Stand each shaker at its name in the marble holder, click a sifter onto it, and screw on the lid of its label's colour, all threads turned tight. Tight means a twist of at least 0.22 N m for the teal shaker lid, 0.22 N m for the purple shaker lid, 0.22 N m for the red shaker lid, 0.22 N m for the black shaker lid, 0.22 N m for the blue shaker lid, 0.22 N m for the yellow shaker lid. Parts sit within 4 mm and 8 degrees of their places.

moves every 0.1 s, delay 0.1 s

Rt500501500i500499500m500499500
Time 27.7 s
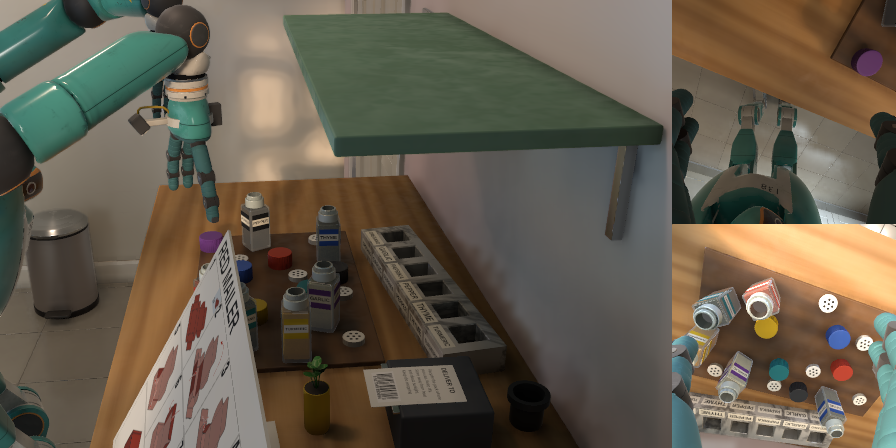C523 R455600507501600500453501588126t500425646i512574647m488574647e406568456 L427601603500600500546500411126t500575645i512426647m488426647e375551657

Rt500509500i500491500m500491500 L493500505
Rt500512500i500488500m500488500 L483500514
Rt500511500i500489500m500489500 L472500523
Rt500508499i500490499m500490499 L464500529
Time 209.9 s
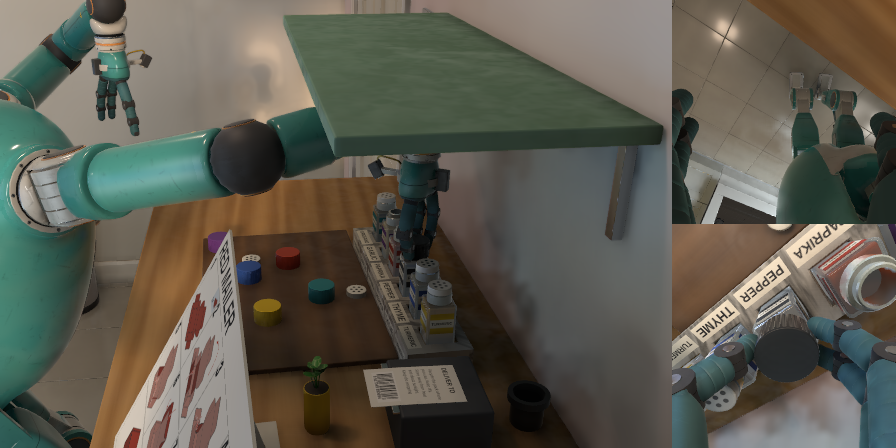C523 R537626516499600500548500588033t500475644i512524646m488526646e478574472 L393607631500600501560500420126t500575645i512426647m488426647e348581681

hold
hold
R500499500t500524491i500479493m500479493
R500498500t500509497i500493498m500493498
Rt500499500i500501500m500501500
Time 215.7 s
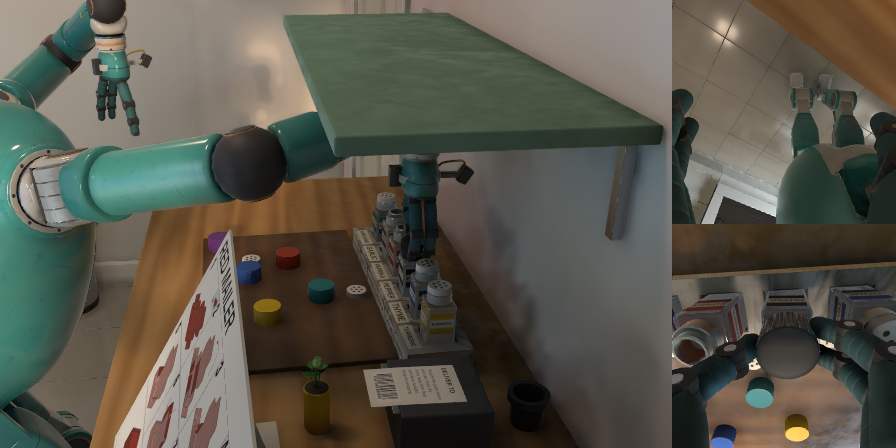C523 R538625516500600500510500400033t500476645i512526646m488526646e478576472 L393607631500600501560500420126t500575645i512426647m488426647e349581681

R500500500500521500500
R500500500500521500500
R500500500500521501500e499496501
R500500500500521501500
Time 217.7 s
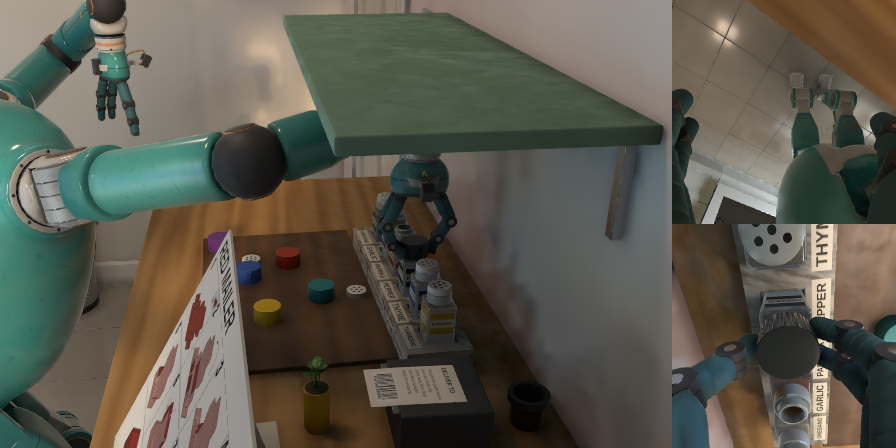C523 R538626516501600500400501494033t500476645i512526647m488526646e478575472 L393607631500600501560500420126t500575645i512426647m488426647e349581681

R500500500500521501500e500496502
R499500500500521500500
R499500500500521500500
R500500500500521501500
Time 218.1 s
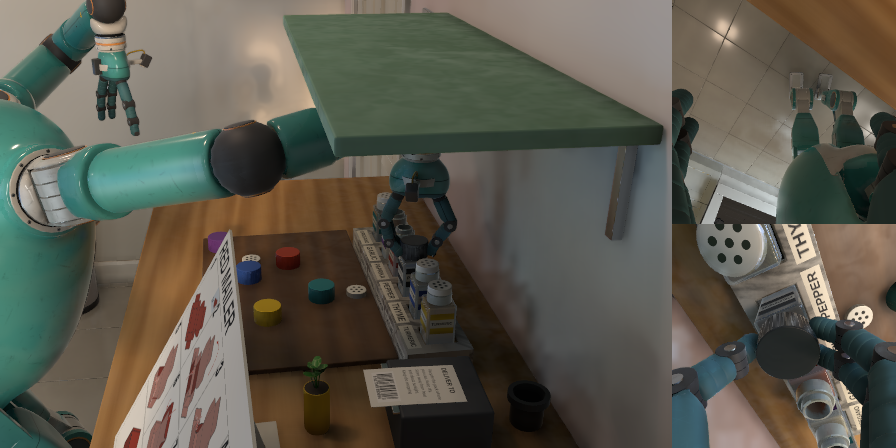C523 R538626516501600500402501521033t500476645i512526647m488526646e478574472 L393606631500600501560500420126t500575645i512426647m488426647e348581681

R500500500500521501500
R499500500500521500500
R499500500500521500500
R500500500500521500500
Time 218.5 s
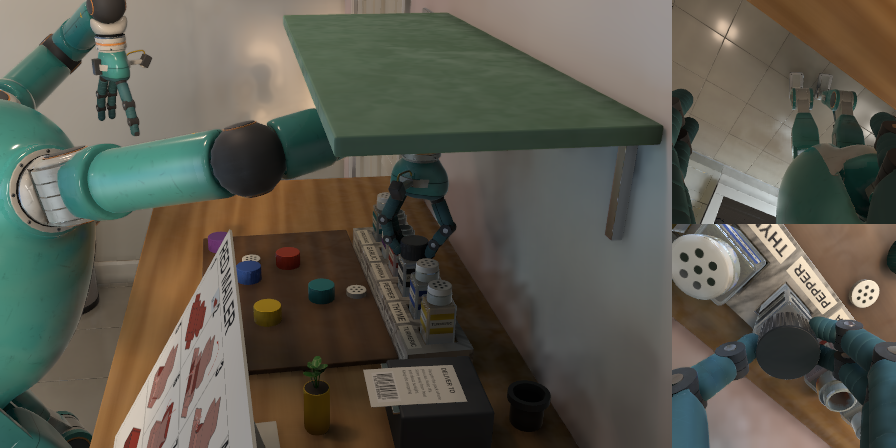C523 R538626516500600500416501554033t500476645i512526647m488526646e478575472 L393607631500600501560500420126t500575645i512426647m488426647e348581681

R500500500500522501500
R500500500500521501500
R499500500500521500500
R499500500500521500500
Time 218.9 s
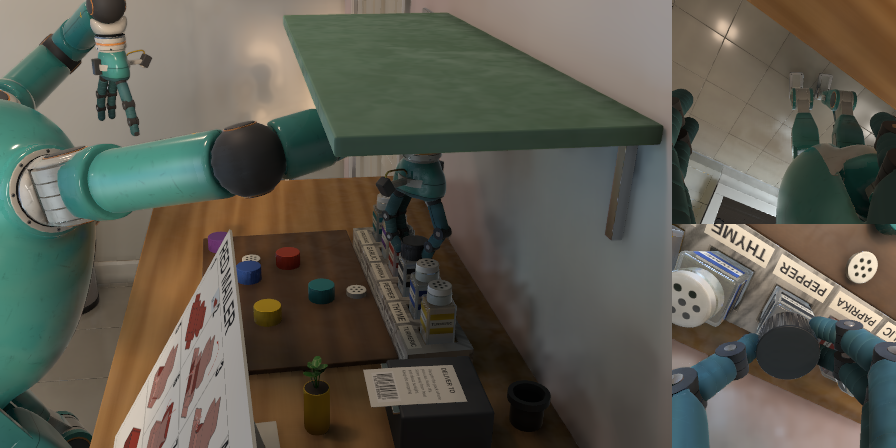C523 R538626516500600500438500578033t500476645i512526647m488526646e478575472 L393607631500600501560500420126t500575645i512426647m488426647e348581681

R500500500500521500500
R500500500500521500500
R500500501500521501500
R499500501500521501500t500524491i500479493m500479493
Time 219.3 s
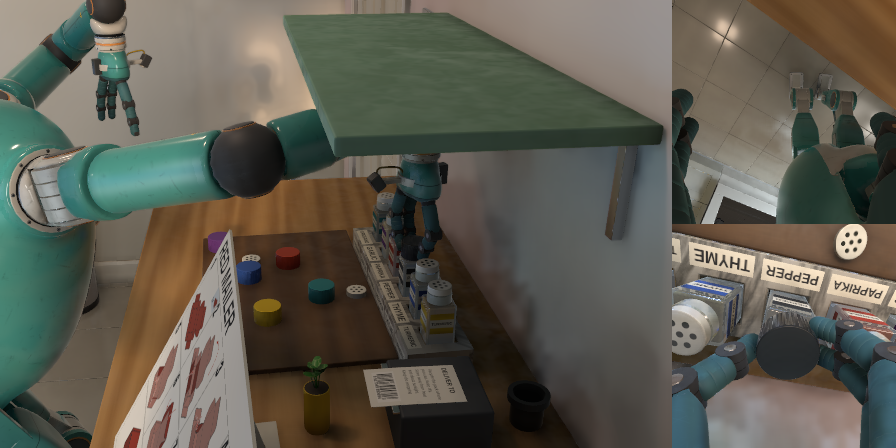C523 R538626515500600500465500594033t500476645i512526647m488526646e478575472 L393607631500600501560500420126t500575645i512426647m488426647e348581681

R499500501500521500500t500527489i500476492m500476492
R499500500500521500500t500530486i500474490m500474490
R500500500500521500500t500532485i500473489m500473490
R500500501500516500500
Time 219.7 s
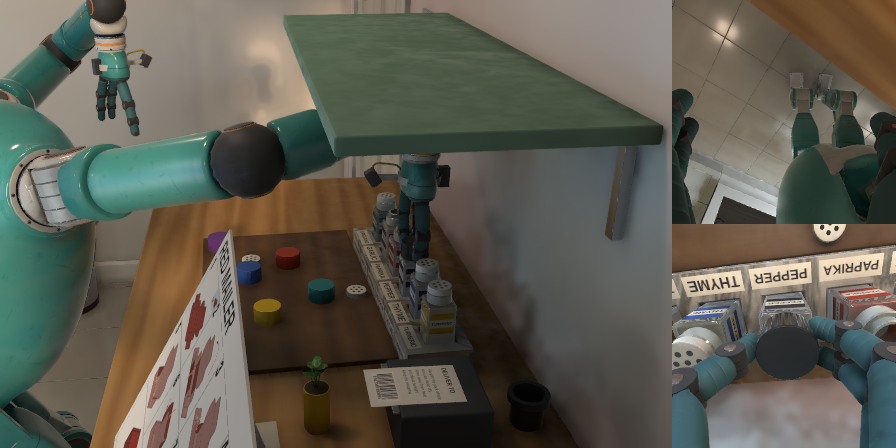C523 R538626515500600499496501600033t500476645i512525646m488526646e478575472 L393607631500600501560500420126t500575645i512426647m488426647e348581681

R500500501500510500500e499496501
R500499501500508500500
R500499501500508500500
R500500500500500500500
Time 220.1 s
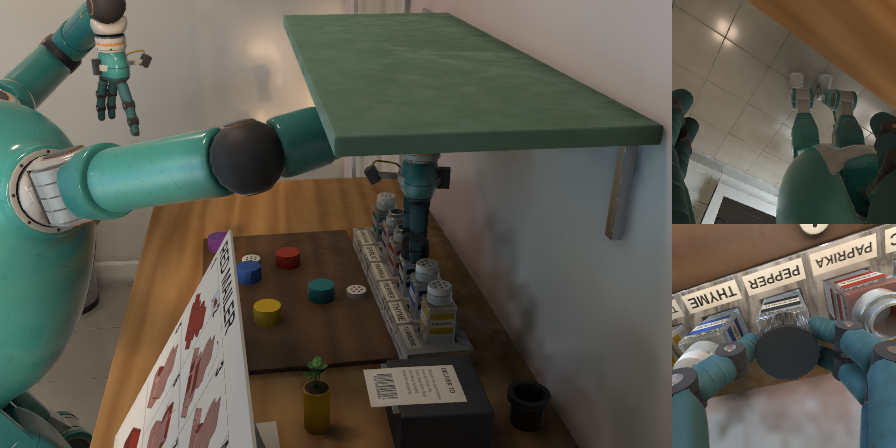C523 R538626515500600499511501599033t500476645i512525646m488526646e478574472 L393607631500600501560500420126t500575645i512426647m488426647e349581681

hold
hold
hold
hold
R500499501500504500500
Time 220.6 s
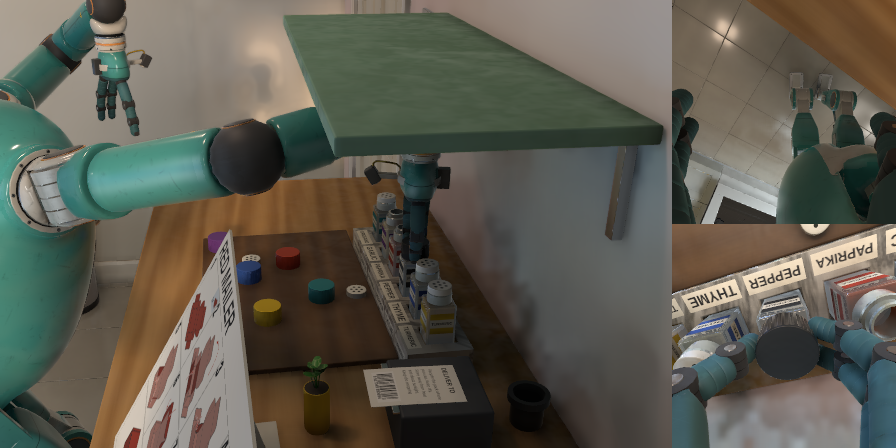C523 R538626515500600499509501600033t500476645i512525646m488526646e478574472 L393607631500600501560500420126t500575645i512426647m488426647e348581681

R500499501501508500500
hold
hold
hold
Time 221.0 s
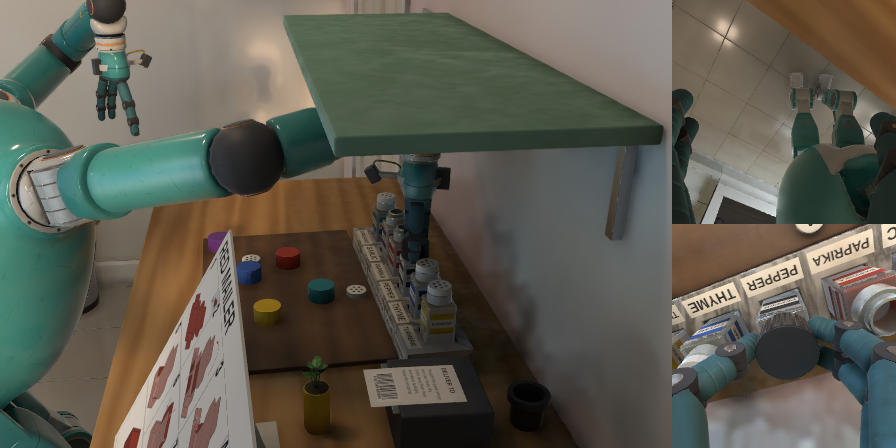C523 R538626515500600500514500599033t500476645i512525646m488526646e478574472 L393606631500600501560500420126t500575645i512426647m488426647e349581681

R501498501t500517494i500486496m500486496
Rt500501500i500499500m500499500
R500497501t500499500i500501500m500501500
Rt500498500i500503500m500503500
R500497500500502500500t500498500i500504500m500504500
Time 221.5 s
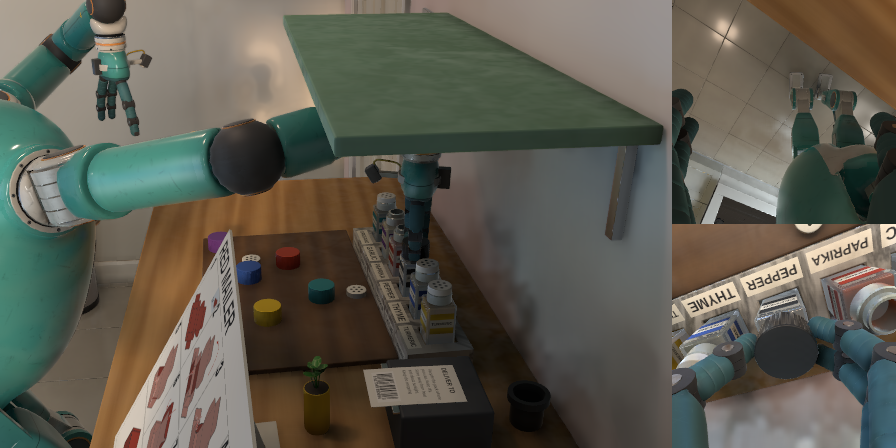C523 R538626516500600500514500599036t500473645i512525647m488527646e478574472 L393607631500600501560500420126t500575645i512426647m488426647e348581681

Rt500492500i500508500m500508500
R500499500t500491500i500508500
R499500500t500493500
R495502501500499500500t500497500m500502500
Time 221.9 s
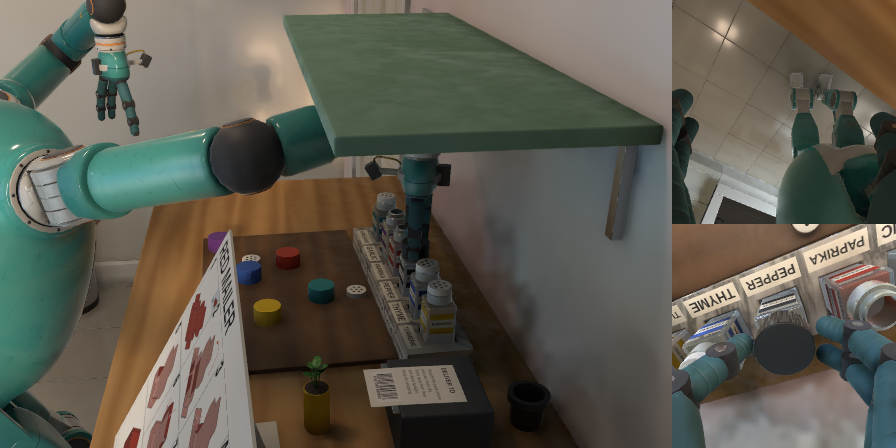C523 R538625516500600500516500599050t500466646i512533647m488534646e478574472 L393607631500600501560500420126t500575645i512426647m488426647e348581681

R490504502
R484504502
R479502502
R480500500
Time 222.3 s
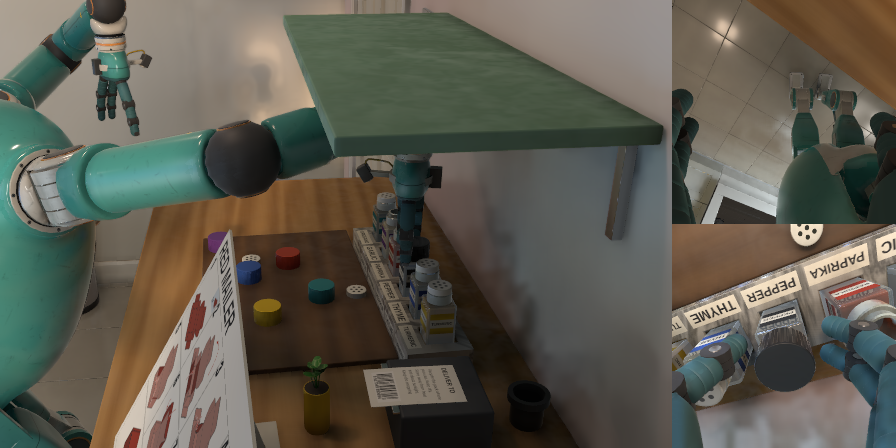C523 R534626517500600500515500599055t500463646i512536647m488535646e476574469 L393607631500600501560500420126t500575645i512426647m488426647e348581681

R483500497499499501500
R484501493499499502500
R483502492499500502500
R485503498499500502500
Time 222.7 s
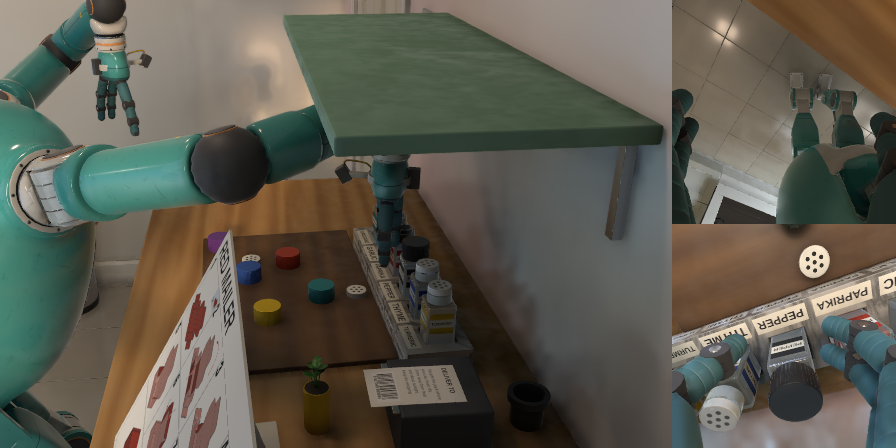C523 R526626515499600499515501599055t500463646i512536647m488535646e473574464 L393607631500600501560500420126t500575645i512426647m488426647e348581681

R488503506
R490504514500500499500
R491504517501500498500
R494503511501500498500
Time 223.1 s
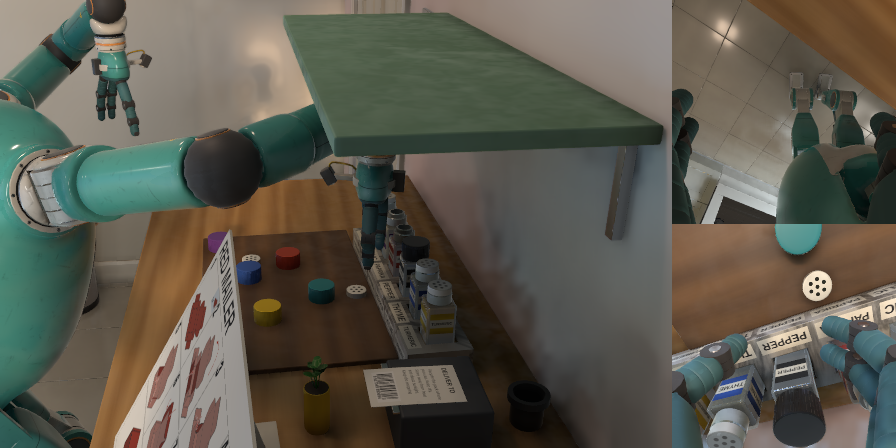C523 R520628517498600499515501599055t500463646i512536647m488535646e472574462 L393607631500600501560500420126t500575645i512426647m488426647e348581681

hold
hold
hold
hold
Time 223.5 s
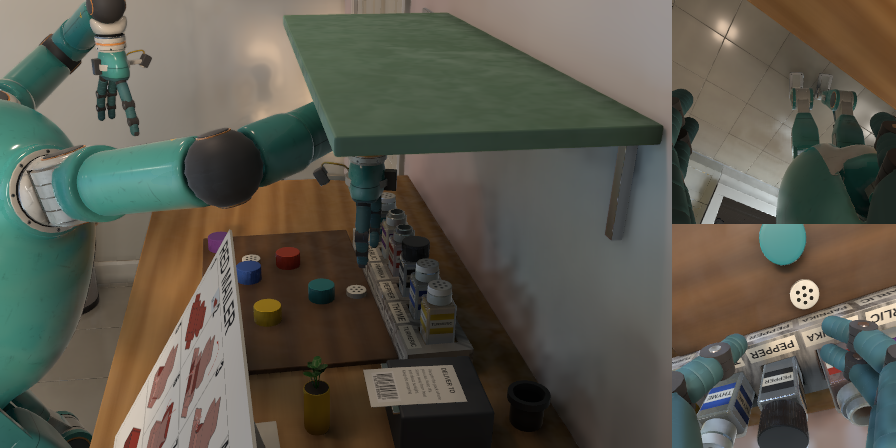C523 R518628520500600500515500599055t500463646i512536647m488535646e472574463 L393607631500600501560500420126t500575645i512426647m488426647e348581681

Rt500494502i500506502m500506502
Rt500482503i500518503m500518503
Rt500471502i500528501m500526502
Rt500469498i500527498m500531498
Ri500522497
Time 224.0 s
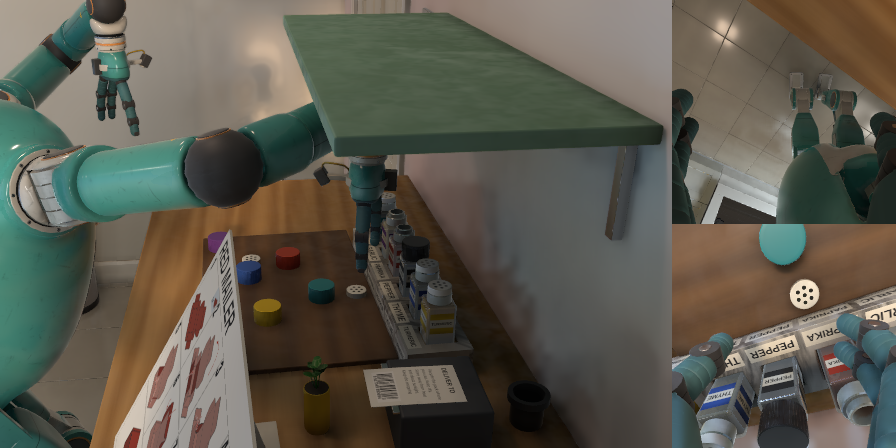C523 R518628520500600500515500599088t500447649i512552650m488552650e472574463 L393607631500600501560500420126t500575645i512426647m488426647e348581681

Rt500488497
Rm500505499
Rt500498500
R500500501500499500500t500505500i500496500m500496500
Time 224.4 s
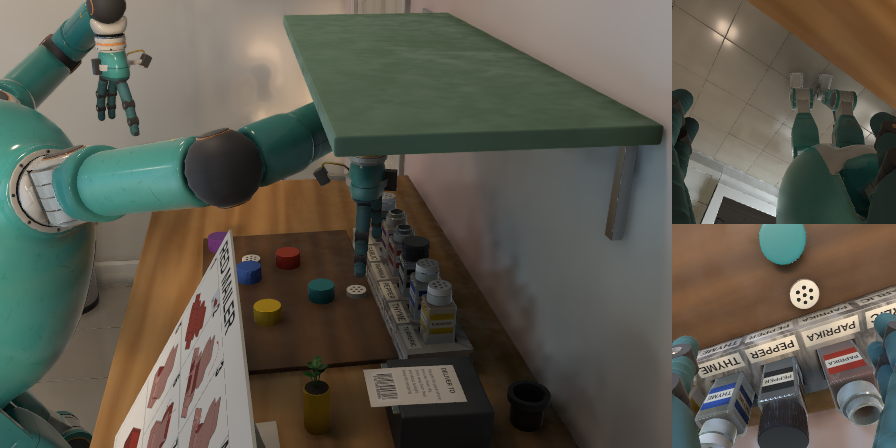C523 R518628520500600500515500599126t500425646i512574647m488573647e472574462 L393607631500600501560500420126t500575645i512426647m488426647e348581681

R499503505500494501500t500513500i500488500m500488500
R497506510499487501500i500489500m500489500
R496511513499482501500t500510499i500490499m500490499
R495516513500479501500t500507499i500490499m500489499
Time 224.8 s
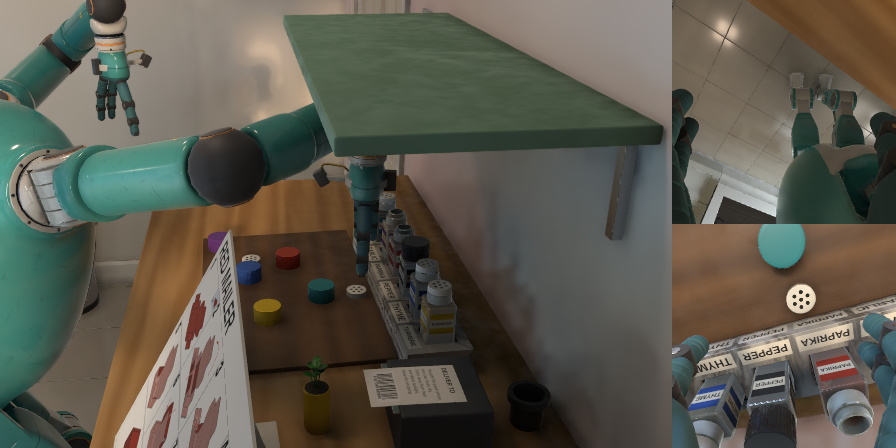C523 R518630522499600499505501600111t500435646i512564647m488563647e473574464 L393607631500600501560500420126t500575645i512426647m488426647e348581681

R495520509501481500500t500506500i500489500m500489500
R496522505502486499500t500505500i500488500m500488500
R498521502502492499500t500506500i500488498m500487497
R499517501501496500500t500508500i500488494m500488493
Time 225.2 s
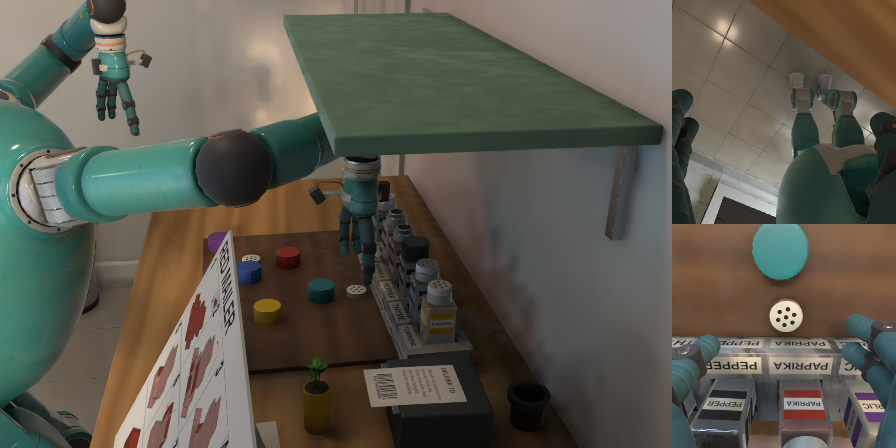C523 R516637527499600499480501598093t500442646i512553647m488552646e475576465 L393607631500600501560500420126t500575645i512426647m488426647e349581681

R500510500t500508500i500487487m500487486
R500504500t500509498i500488486m500488487
Rt500509494i500489490m500489491
Rt500509491i500497496m500497497
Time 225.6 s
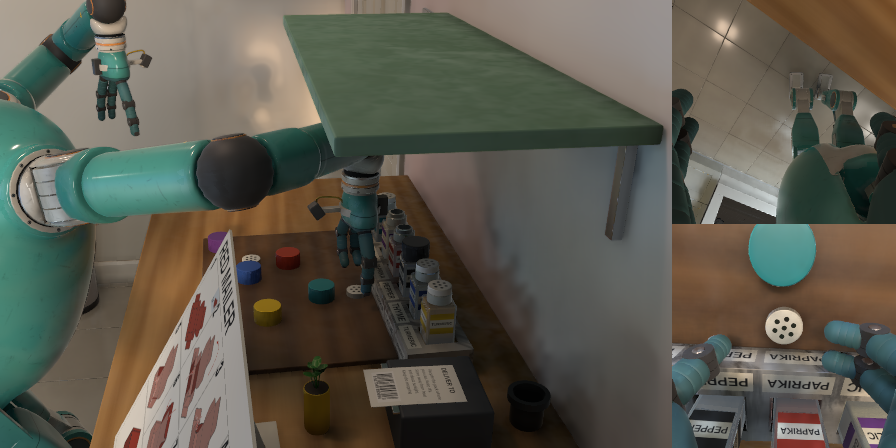C523 R516643527500600500474500597064t500452645i512534635m488533634e475577465 L393607631500600501560500420126t500575645i512426647m488426647e349581681

Rt500510488i500497499m500497499
Rt500512489i500497500m500498500
Rt500510493
Rt500503502i500497499m500497499
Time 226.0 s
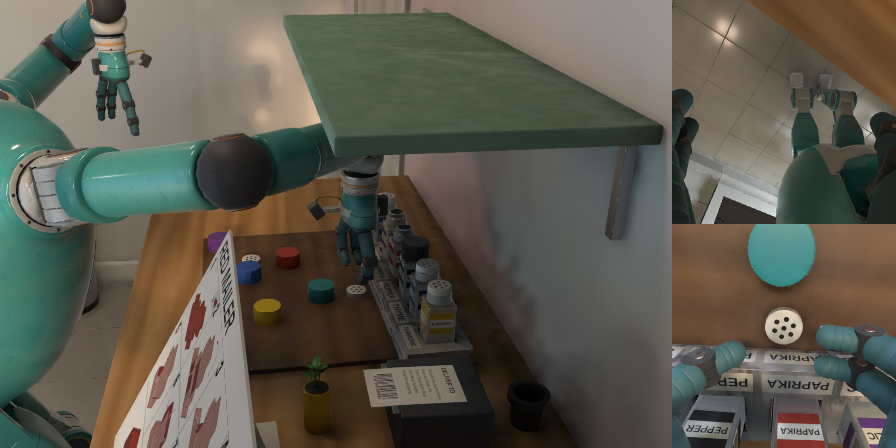C523 R516643527500600500474500597047t500464634i512529631m488528631e475577465 L393607631500600501560500420126t500575645i512426647m488426647e348581681

Rt500504502i500492497m500492497
Rt500498500i500500499m500501500
Rt500501497i500502501m500502501
Rt500501498
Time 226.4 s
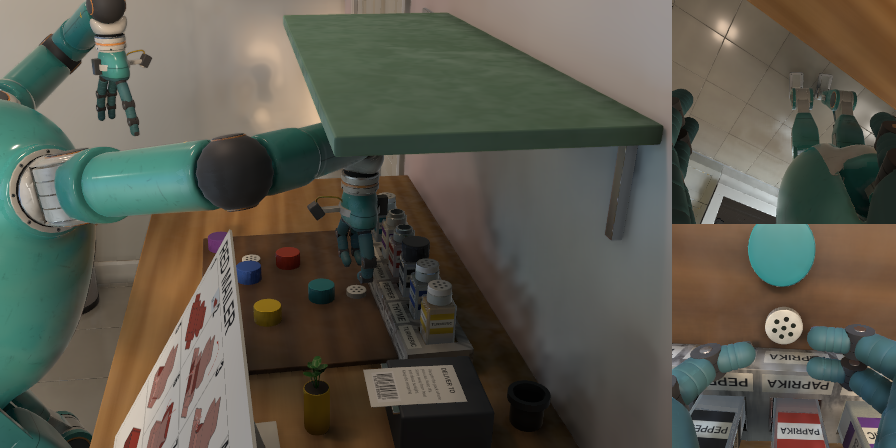C523 R516643527500600500474500597034t500472632i512523629m488523629e475577465 L393607631500600501560500420126t500575645i512426647m488426647e348581681

R499509499
R499520498
R499525498
R499524500e502501503
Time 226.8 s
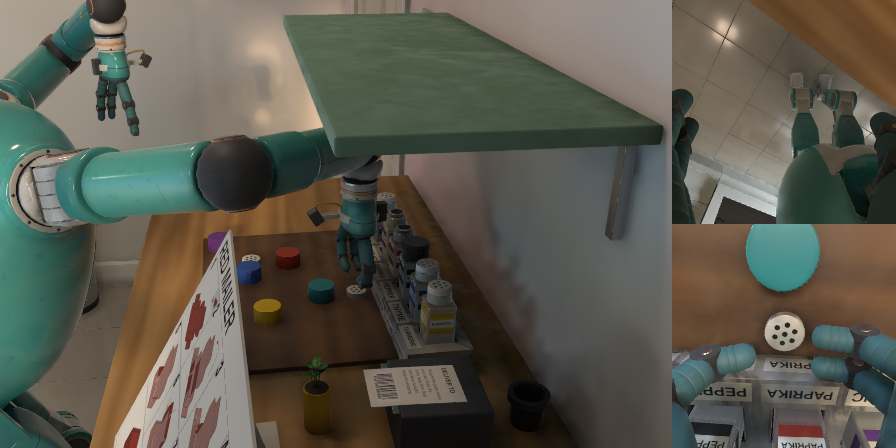C523 R515647526500600500474500597037t500472630i512526631m488526631e475577465 L393607631500600501560500420126t500575645i512426647m488426647e348581681

R500515501
R500505501
hold
hold
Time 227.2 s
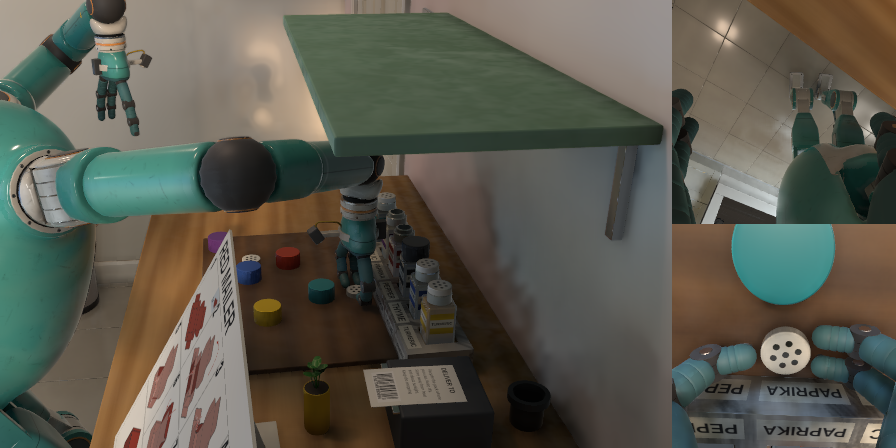C523 R515653527500600500474500597037t500473630i512526631m488526631e476578466 L393607631500600501560500420126t500575645i512426647m488426647e349581681

R500500500t500506500i500495500m500495500
R500499500
Ri500495500m500495500
Rt500503500i500495500m500495500
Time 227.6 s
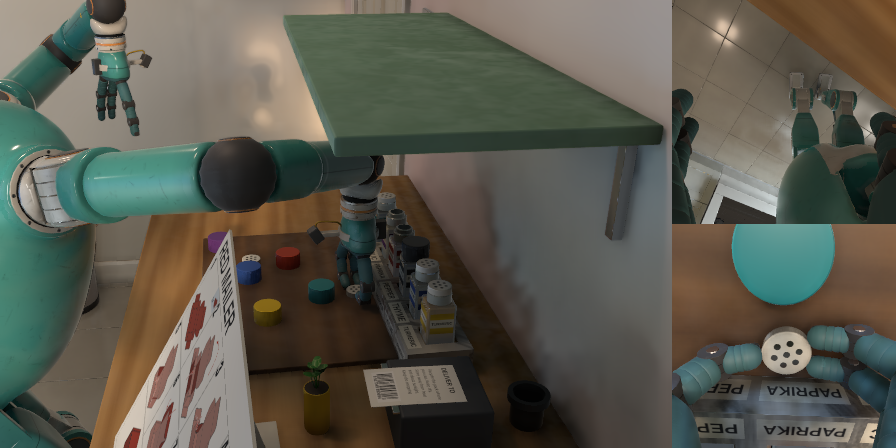C523 R515653527500600500474500597028t500477630i512523631m488522631e476578466 L393607631500600501560500420126t500575645i512426647m488426647e349581681

Rt500501498i500497499m500497499
Rt500509494i500492496m500492496
Rt500516490i500487493m500487493
Rt500516491i500487493m500486493
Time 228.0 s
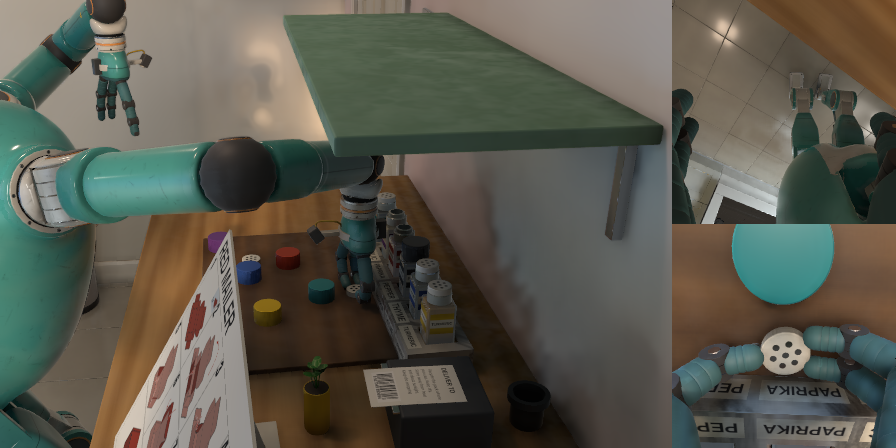C523 R515653527500600500474500597025t500478628i512520630m488521630e476578466 L393607631500600501560500420126t500575645i512426647m488426647e349581681

Rt500517491i500485493m500484493
Rm500485493
Rt500516492i500486494
R500498500t500515492i500487494m500487493
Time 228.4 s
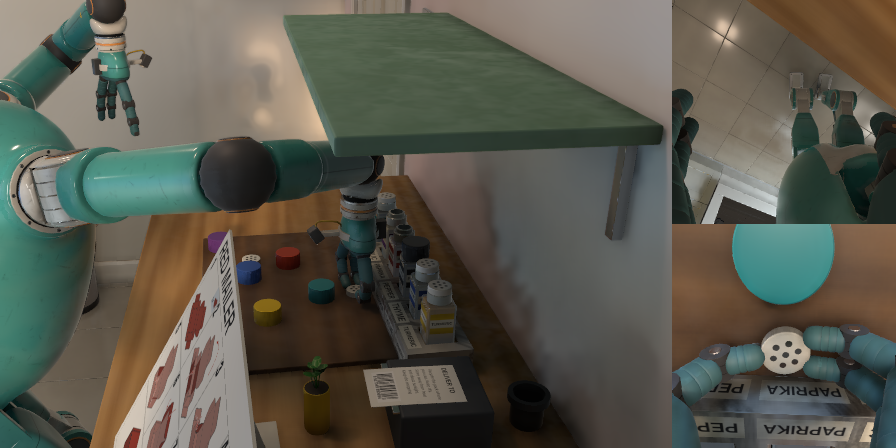C523 R515653527500600500474500597025t500478629i512520630m488520631e476578466 L393607631500600501560500420126t500575645i512426647m488426647e349581681

R500489501500499500500t500514493i500488494m500487494
R499479502499498500500t500513494i500488495m500488495
R496474507497494502500t500512494i500489495
R494475513495489505500m500489494
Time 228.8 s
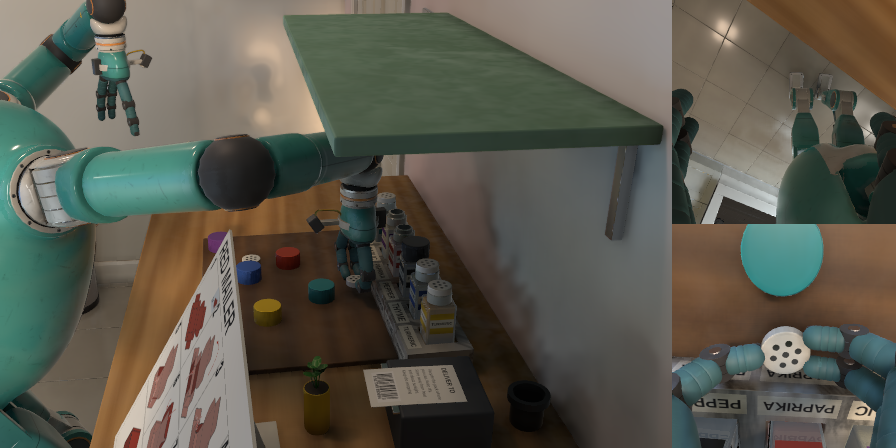C523 R515647527499600499472501596025t500478629i512520631m488520631e475577466 L393606631500600501560500420126t500575645i512426647m488426647e349581681

R494476522492482507500t500511494i500490495
R494476527489477507500t500511495m500490495
R498475528488474507500i500490496
R504475525489473506500
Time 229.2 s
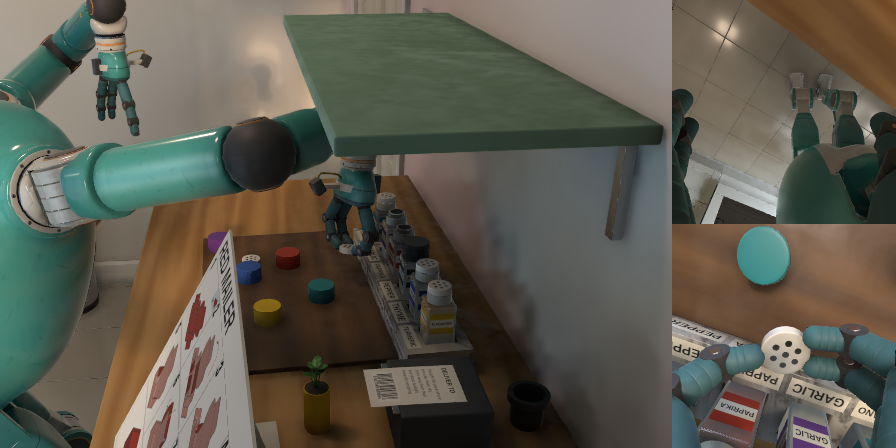C523 R512636537492598485446509583025t500478629i512520631m488520631e481575478 L393607631500600501560501420126t500575645i512426647m488426647e349581681

R510478519492475504500e508491537
R516482512496479503500
R524485506500481503500
R532490502502482503500
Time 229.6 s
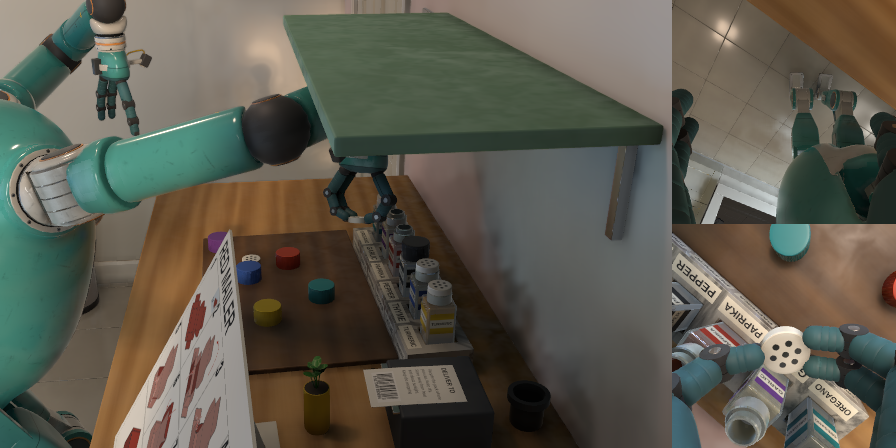C523 R518627544493596472419511558025t500478629i512520631m488520631e485572494 L393606631500600501560500420126t500575645i512426647m488426647e349581681

R537493499504483504500t500510495i500491496
R538496497505485504500
R534498496505489504500
R527500497504492503500
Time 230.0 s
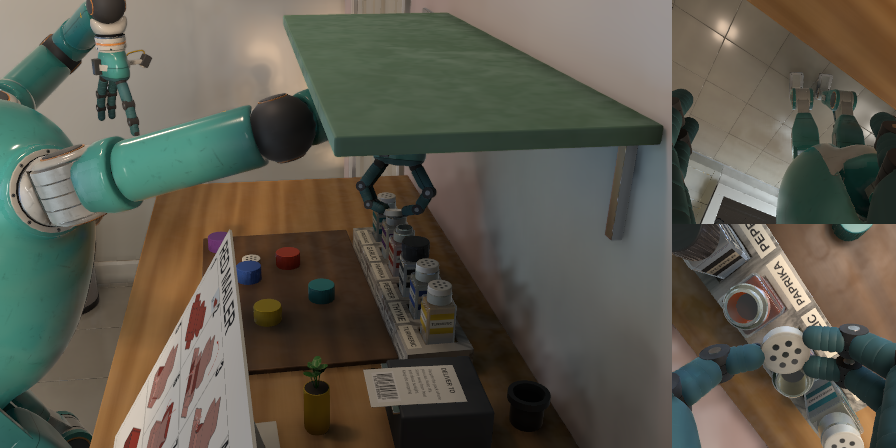C523 R531624543493597475408504540025t500478629i512520631m488520631e487573501 L393607631500600501560500420126t500575645i512426647m488426647e349581681

R515501499502495501500
hold
hold
hold
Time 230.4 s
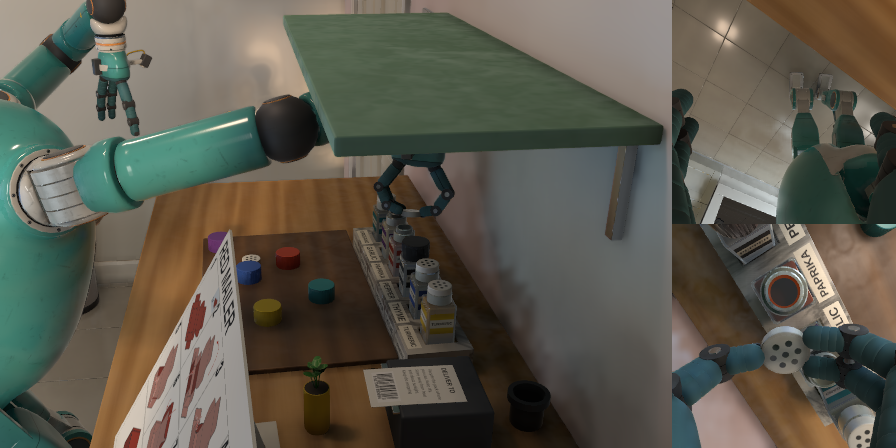C523 R539624542492597478405500533025t500478629i512520631m488520631e488575506 L393607631500600501560500420126t500575645i512426647m488426647e349581681

R496500489
R493501480
R492501478
R493501482501500500500
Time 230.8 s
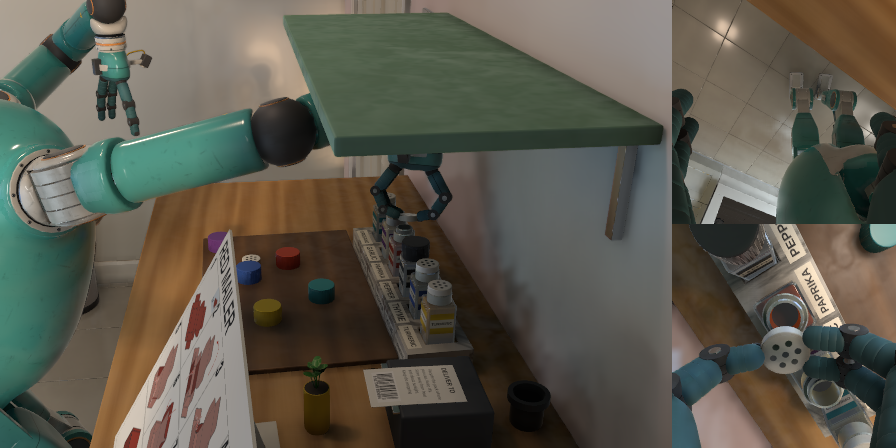C523 R537625537493597478406500533025t500478629i512520631m488520631e487574500 L393607631500600501560500420126t500575645i512426647m488426647e349581681

R496501489504500499500
R498502496508500498500
R499504499511500497500
R500505499512500496500
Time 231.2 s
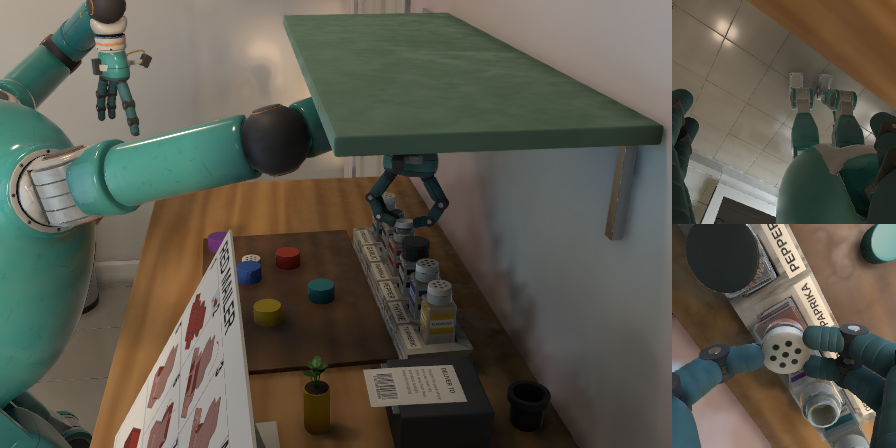C523 R535625533495599486405500533025t500478629i512520631m488520631e485574491 L393607631500600500560500420126t500575645i512426647m488426647e348581681

R500505499511500496500
R499504499508500497500
hold
hold
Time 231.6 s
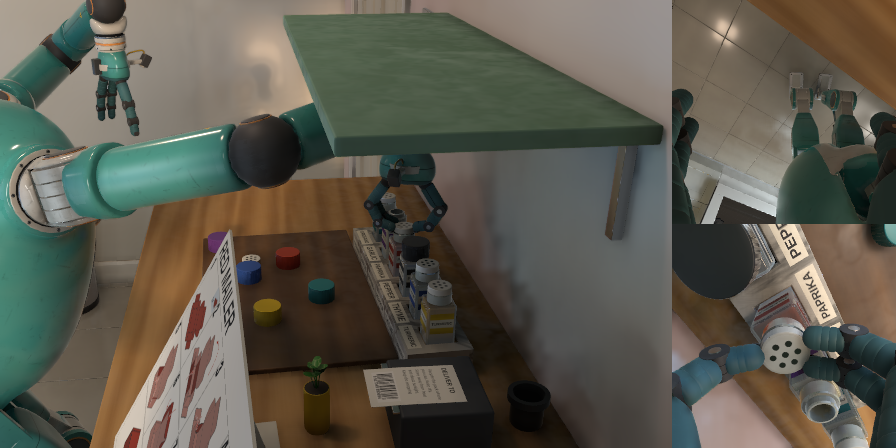C523 R535627533501600500405501533025t500478629i512520631m488520631e482575481 L393606631500600501560500420126t500575645i512426647m488426647e348581681

hold
R500500499500500500500t500505498i500495498m500495497
Rt500501500i500499500m500499500
R500499499t500498500i500501500m500501500
Rt500497500i500503500m500503500
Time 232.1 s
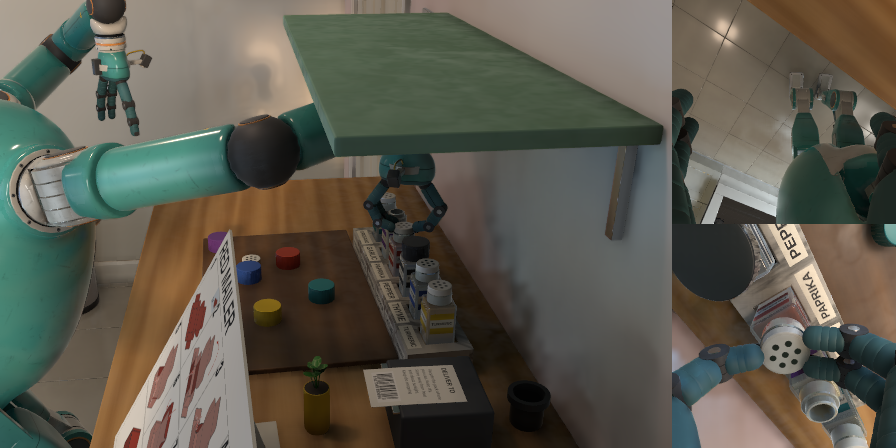C523 R535627533501600500405500533025t500478629i512520631m488520631e482575480 L393607631500600501560500420126t500575645i512426647m488426647e348581681

Rt500496500i500504500m500504500
Rt500496500i500505500m500506500
R501499500502500505500m500504500
R503497500504500511500t500499500
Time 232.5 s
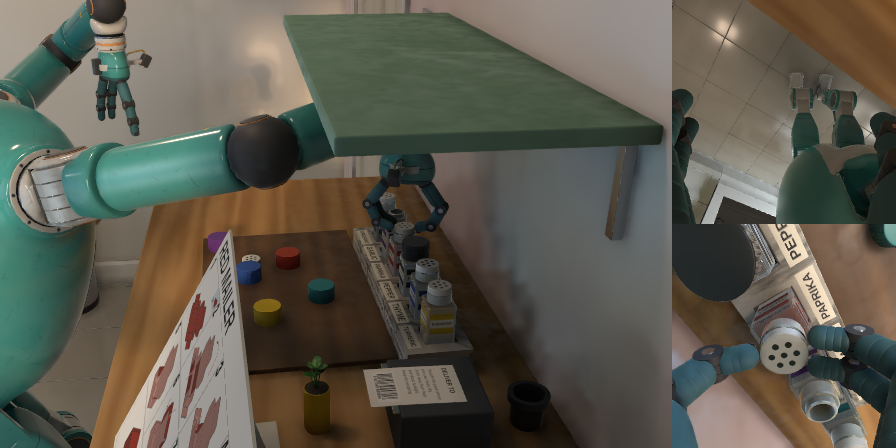C523 R535627533501600500405501533034t500474629i512524631m488525631e482575480 L393607631500600501560500420126t500575645i512426647m488426647e349581681

R504497500505500514500
R505497500504500514500
R510499497502500509500
R514500495
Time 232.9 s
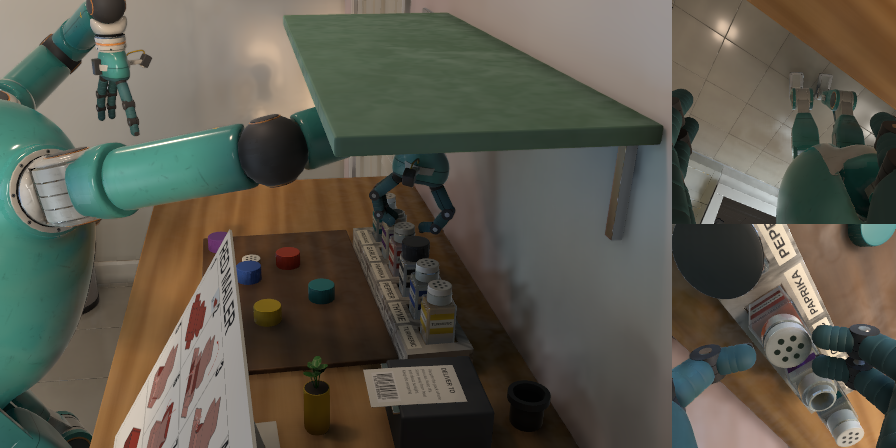C523 R536625533482598507407481532037t500472629i512526631m488527631e485577488 L393607631500600501560500420126t500575645i512426647m488426647e349581681

R510504497
R504507499
R501509500
R500511500
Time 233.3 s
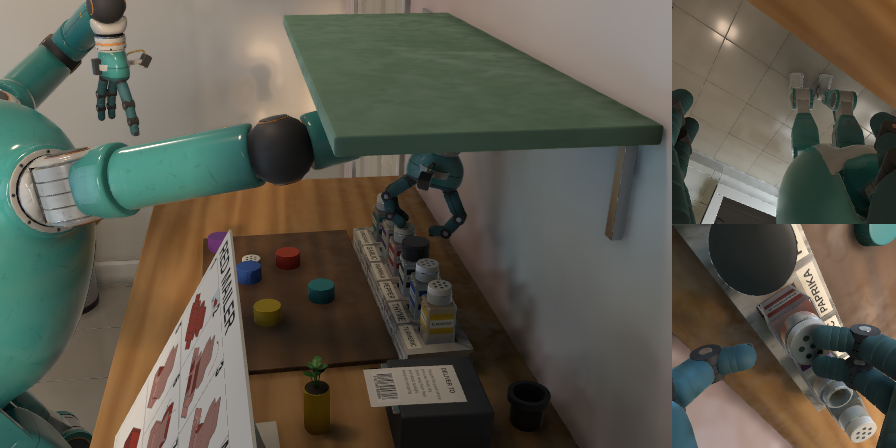C523 R540626531479598507408478532037t500473629i512526630m488527631e487578492 L393606631500600501560500420126t500575645i512426647m488426647e349581681

R501513499
R502515499m500500502
R502515499499500499500i500501503
Ri500501504m500501504
